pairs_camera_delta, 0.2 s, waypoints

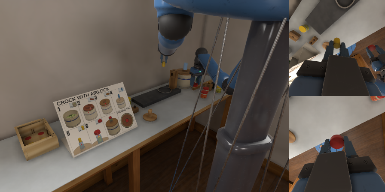R 359 -88 1302, -5 85 53, 92 -17 35, 43. L 142 -254 1328, -1 90 44, 99 8 -13, 22. Base. Camera 1487, 1 -89 -45

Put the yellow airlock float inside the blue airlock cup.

R: position x=+0 y=+0 z=+0 grip=-13 | L: position x=+0 y=+0 z=+0 grip=-4 | base forward=+17 left=-17 turn_left=+0.1
